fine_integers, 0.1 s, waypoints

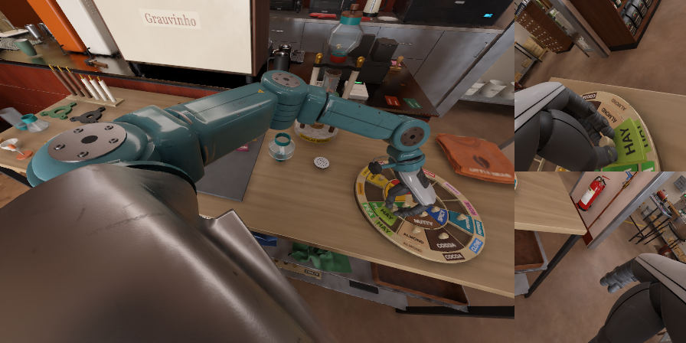R 328 -460 202, 0 0 -100, 94 -34 0, 96, tips 15 -12 123, 21 106 124, 4 106 125. L 547 -8 86, -1 0 -100, -13 99 0, 7, tips 14 -35 124, 23 -58 125, 6 -57 125. Base. Head 52 52. Camera 113 59 522, 39 49 -78, 78 -62 0
32781,-45983,20227,-25733,-18010,52,9600,1505,-1204,12307,2121,10563,12425,405,10632,12533,54728,-821,8570,2096,-31263,8,730,1427,-3518,12414,2334,-5783,12549,581,-5714,12522,0,0,0,9017,9007

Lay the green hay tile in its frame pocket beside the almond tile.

32736,-45958,20184,-25724,-18011,33,9600,1500,-1198,12309,2123,10560,12426,403,10630,12534,57368,-3174,6253,2062,-31361,31,0,1495,-4095,12266,2282,-5470,12444,617,-5463,12401,11,-17,-1,8982,9007
